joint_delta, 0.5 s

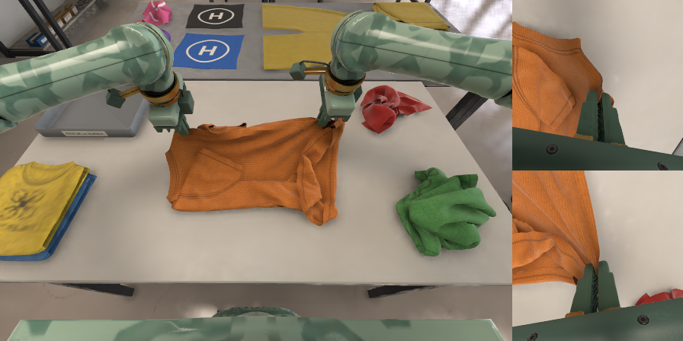R joints 96 36 -91 97 106 -98 2, 558 -161 136, 22 0 -98, 98 0 22, 4. L joints 88 39 -81 103 104 -106 7, 535 173 130, 22 0 -98, 98 1 22, 3. Torso joints 290. Base. Head 0 56. Camera 157 0 513, 56 0 -83, 0 -100 0

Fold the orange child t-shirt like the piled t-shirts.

R562506519536497474538497 L555515524524492484510497 E500500
